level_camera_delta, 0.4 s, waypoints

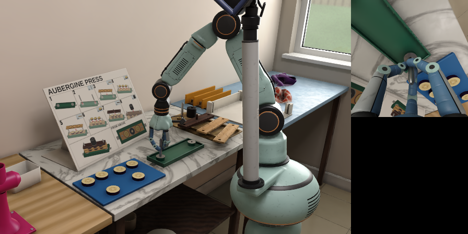R -33 663 1386, 0 100 0, -40 0 -92, 6, tips 0 -8 145, 11 -5 144, -1 12 144. Base. Camera 721, 2 36 93, 100 -5 0

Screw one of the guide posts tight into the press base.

R500498497500500500501t500497500i502501500m498501500 B500500500
